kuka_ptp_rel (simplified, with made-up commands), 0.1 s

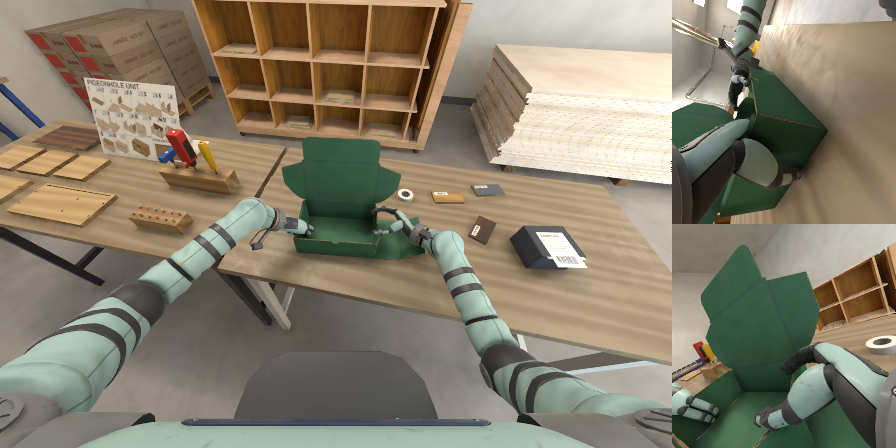R joints 17 16 -5 77 108 -52 8, 521 -119 77, 5 96 -28, 99 -2 11, 59, tips 14 4 105, 18 75 105, 7 77 105. L joints 36 32 -38 80 88 -61 -55, 519 110 18, 38 -5 -92, 1 100 -5, 11, tips 12 -27 105, 17 -51 104, 4 -52 104. Torso joints 334. Base. Head 0 49. Camera 89 0 608, 62 0 -78, 0 -100 0

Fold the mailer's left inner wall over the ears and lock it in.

R: PTP_REL {A1 0.05, A2 -0.02, A3 -0.13, A4 -0.27, A5 -0.15, A6 0.08, A7 0.17}
R: GRIP(58.5)
L: PTP_REL {A1 -0.74, A2 -0.45, A3 0.41, A4 -0.83, A5 0.57, A6 0.99, A7 -2.89}
L: GRIP(0.0)
